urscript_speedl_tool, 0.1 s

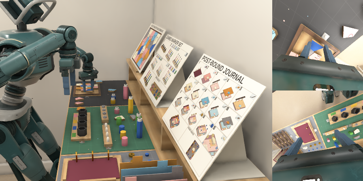R -254 362 1122, 1 100 0, -1 0 100, 110. L -300 611 1852, 0 100 0, -85 0 -52, 42. Base. Camera 652, 1 31 95, 100 -2 0

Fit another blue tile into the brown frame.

speedl(in_tool([0.000, 0.000, 0.000, 0.00, 0.00, 0.00]), a=5) # right
rq_move(0) # right
speedl(in_tool([0.002, -0.002, 0.023, 0.00, 0.00, 0.00]), a=5) # left
rq_move(171) # left
set_base([0.000, 0.000, 0.00])
